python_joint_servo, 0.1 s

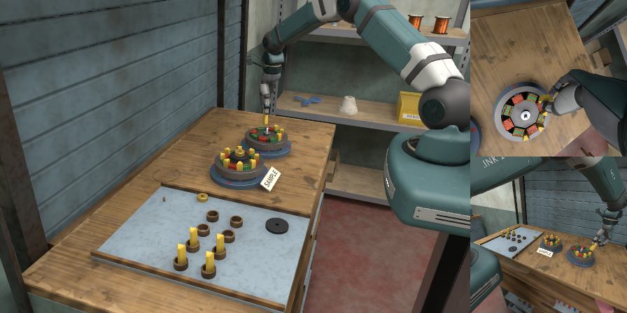R joints 41 53 68 59 27, 524 -371 113, -22 56 -80, 29 -74 -60, 0, tips 16 45 122, 17 68 110, 7 43 74. Torso joints 656. Base. Camera 270 846 571, 25 -85 -46, -95 -30 3
arm.servo_j([0.723, 0.917, 1.186, 1.038, 0.477])
arm.gripper.move(0.000)
arm.move_thumb(0.016, 0.045, 0.122)
arm.move_index(0.017, 0.068, 0.110)
arm.move_middle(0.007, 0.043, 0.074)
torso.move(0.656)
base.move(0.000, 0.000, 0.000)

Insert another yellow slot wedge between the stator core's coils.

arm.servo_j([0.723, 0.922, 1.183, 1.036, 0.476])
arm.move_thumb(0.019, 0.060, 0.116)
arm.move_index(0.018, 0.060, 0.108)
arm.move_middle(0.006, 0.043, 0.074)
